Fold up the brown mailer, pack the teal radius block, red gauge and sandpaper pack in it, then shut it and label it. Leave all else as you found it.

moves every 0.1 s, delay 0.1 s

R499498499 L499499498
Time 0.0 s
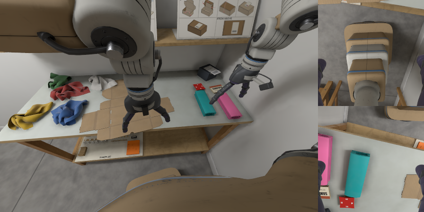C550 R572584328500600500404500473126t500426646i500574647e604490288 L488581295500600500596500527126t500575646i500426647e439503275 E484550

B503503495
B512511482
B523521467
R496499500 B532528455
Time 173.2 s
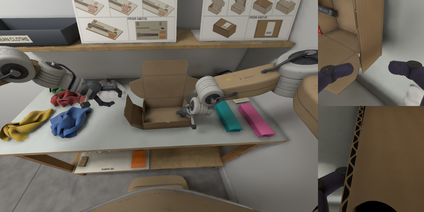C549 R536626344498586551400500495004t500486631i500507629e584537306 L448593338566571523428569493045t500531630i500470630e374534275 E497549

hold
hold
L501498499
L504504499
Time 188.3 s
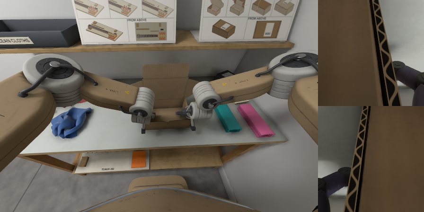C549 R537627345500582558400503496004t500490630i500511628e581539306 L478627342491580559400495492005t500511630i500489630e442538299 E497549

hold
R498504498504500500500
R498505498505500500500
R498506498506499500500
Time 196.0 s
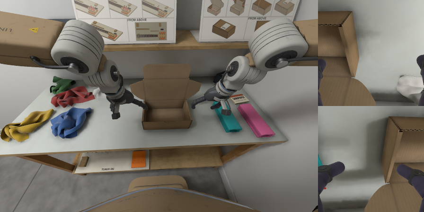C549 R551596330491596528400492496091t500446647i500553647e604514293 L466596326506596528400507496126t500574646i500426647e413512293 E497549

Rt500487498i500513498
Ri500504499
hold
R503499501500500499500t500505500i500495500
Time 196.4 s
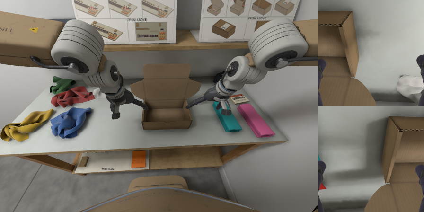C549 R551596330491596528400492496126t500426646i500574647e604514293 L466596326506596528400507496126t500574646i500426647e413512293 E497549

R520503509501498497500t500506500
R538507519501497495500t500506500i500495500
R548509524502496494500t500504500i500496500
R549508524502496493500t500502501i500495501
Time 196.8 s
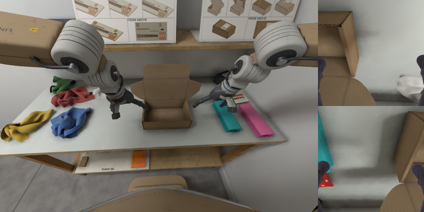C549 R561598336495596528400497493118t500433646i500568647e608516291 L466596326506596528400507496126t500574646i500426647e413512293 E497549

R550508524503496493500t500508502i500485503e512507493
R549509524503496493500t500501501i500496501
R547508524503496493500t500506501i500489501
R548508525503496493500t500497499i500507498
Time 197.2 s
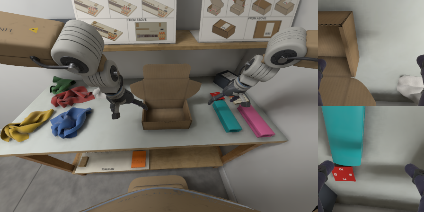C549 R582602346502595531401507487104t500437648i500558649e614520287 L465596326506596528400507496126t500574646i500426647e413512293 E497549

R548508525503496493500t500497498
R549508525503496493500
R547508524503496493500
R548508525503496492500
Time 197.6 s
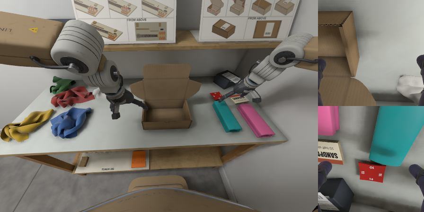C549 R602607357509594533403516481112t500435646i500564647e617524286 L465596326506596528400507496126t500574646i500426647e413512293 E497549

R549508525503496492500
R544507523503496493500
R528503515
R509499505502499498500 L499499498
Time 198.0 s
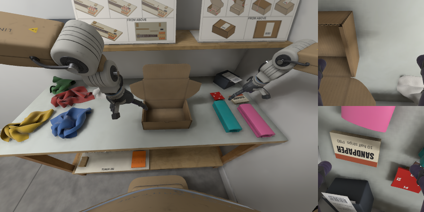C549 R622611367515592536406525476113t500435646i500565647e615528289 L465596326506596528400507496126t500574646i500426647e413512293 E497549

hold
hold
hold
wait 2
R498498499
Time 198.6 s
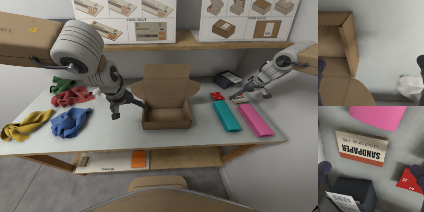C549 R623611368516591537407526476113t500435646i500565647e615529289 L465596326506596528400507496126t500574646i500426647e413512293 E497549

hold
R498498498
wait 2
R506508504502500505500t500498500i500502499
R513518509503501511500
